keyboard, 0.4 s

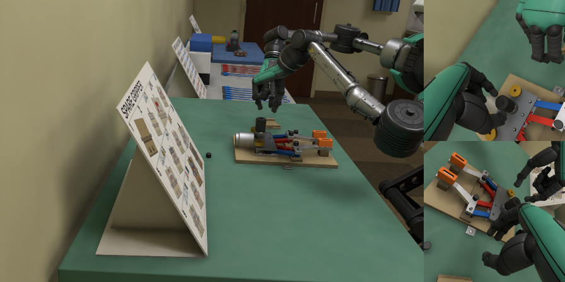R 216 339 1306, -1 100 1, -14 1 -99, 26, tips 15 26 124, 23 67 125, 6 67 125, -10 40 66, -22 39 60. L 175 314 1160, 5 100 5, 85 -2 -53, 15, tips 15 -26 124, 15 -69 125, 7 -43 74, -10 -40 66, -21 -39 59. Base. Camera 446, 2 35 94, 100 -5 0

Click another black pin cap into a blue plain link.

R> d65 f35 w15 k1 q24 x1 L> a17 s12 k2 q1 j2
